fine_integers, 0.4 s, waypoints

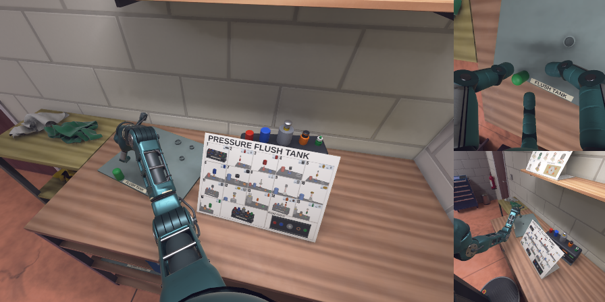R 665 362 151, 35 35 -87, -60 -63 -50, 49, tips 0 -32 152, 29 16 152, -28 16 152. Base. Camera 112 0 691, 71 0 -70, 0 -100 0
66508,36171,15103,-24583,9864,-2694,4892,0,-3249,15231,2851,1646,15230,-2847,1644,15222,0,0,0

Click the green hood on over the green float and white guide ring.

63491,43854,8478,-24856,9028,-2438,4919,0,-3257,15229,2872,1665,15279,-2888,1667,15270,0,0,-2
